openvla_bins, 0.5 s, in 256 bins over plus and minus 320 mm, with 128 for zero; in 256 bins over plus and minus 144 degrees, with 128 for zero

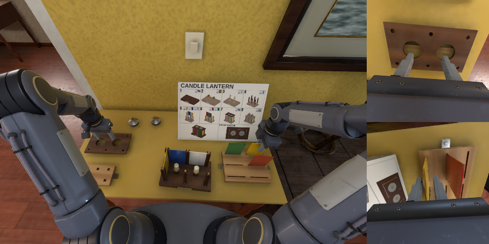R 340 108 707, 0 63 78, -4 78 -63, 22. L -380 75 779, 0 62 78, -100 -3 3, 60. Base. Camera 1528, 0 -62 -78

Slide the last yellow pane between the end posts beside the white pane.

128 132 132 128 128 128 52 128 128 128 128 128 128 138 128 128 128
